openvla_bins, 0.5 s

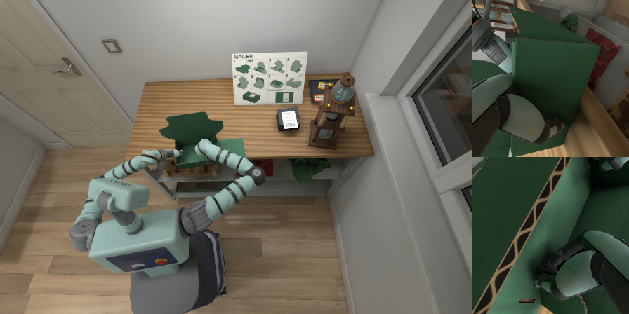R -143 -61 1336, 53 -6 85, -83 -21 51, 0, tips 15 31 104, 16 40 101, 4 39 101. L -327 -23 1320, 2 -12 99, -98 17 4, 3, tips 13 -33 103, 17 -48 104, 4 -49 104. Base. Camera 2001, -8 -47 -88

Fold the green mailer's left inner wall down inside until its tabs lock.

128 128 128 128 128 128 0 128 128 128 128 128 128 128 128 128 128 130 132 128 128 128 26 125 154 142 130 109 137 128 119 131 128 128 128
